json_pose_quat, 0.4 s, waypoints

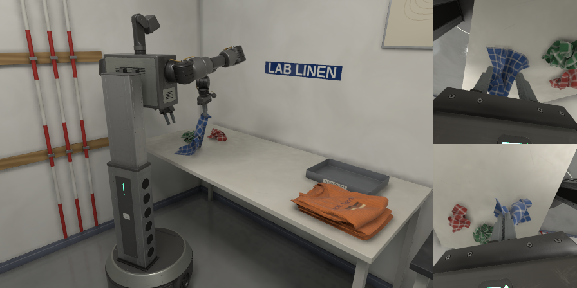R 423 -202 291, 10 -2 -99, -99 4 -10, 2. L 430 75 198, -6 -39 -92, 99 -11 -2, 50. Base. Camera -1297 -1079 736, 86 40 -32, 42 -91 1
{"right": {"position": [0.423, -0.202, 0.291], "rotation": [0.031, -0.693, 0.719, -0.043], "gripper": 0.002}, "left": {"position": [0.430, 0.075, 0.198], "rotation": [0.129, 0.727, 0.656, -0.157], "gripper": 0.050}, "base": [0.000, 0.000, 0.000]}

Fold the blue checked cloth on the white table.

{"right": {"position": [0.422, -0.217, 0.368], "rotation": [0.050, -0.687, 0.723, -0.058], "gripper": 0.000}, "left": {"position": [0.436, 0.068, 0.221], "rotation": [0.195, 0.731, 0.614, -0.225]}}
